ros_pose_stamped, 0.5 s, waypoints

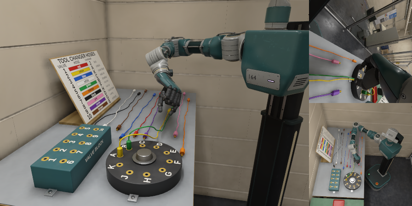R 410 -145 118, 43 19 -88, -42 91 0, 17, tips 15 24 125, 15 70 125, 6 43 74, -10 40 66, -21 39 60. Base. Camera 808 504 404, -45 -83 -32, -88 47 1
pose: {position: {x: 0.4101, y: -0.1446, z: 0.1181}, orientation: {x: -0.207, y: 0.948, z: 0.050, w: 0.237}}
gripper: {position: 0.0173}
thumb: {thumb_x: 0.0153, thumb_y: 0.0242, thumb_z: 0.1246}
index: {index_x: 0.0155, index_y: 0.0699, index_z: 0.1253}
middle: {middle_x: 0.0062, middle_y: 0.0431, middle_z: 0.0738}
ring: {ring_x: -0.0099, ring_y: 0.0401, ring_z: 0.0661}
little: {little_x: -0.0212, little_y: 0.0386, little_z: 0.0597}
base: {forward: 0.0000, left: 0.0000, turn_left: 0.000}

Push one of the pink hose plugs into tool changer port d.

pose: {position: {x: 0.3607, y: -0.1499, z: 0.0760}, orientation: {x: -0.372, y: 0.820, z: 0.148, w: 0.409}}
gripper: {position: 0.0169}
thumb: {thumb_x: 0.0157, thumb_y: 0.0242, thumb_z: 0.1248}
index: {index_x: 0.0156, index_y: 0.0703, index_z: 0.1254}
middle: {middle_x: 0.0061, middle_y: 0.0433, middle_z: 0.0740}
ring: {ring_x: -0.0099, ring_y: 0.0401, ring_z: 0.0659}
little: {little_x: -0.0208, little_y: 0.0386, little_z: 0.0594}
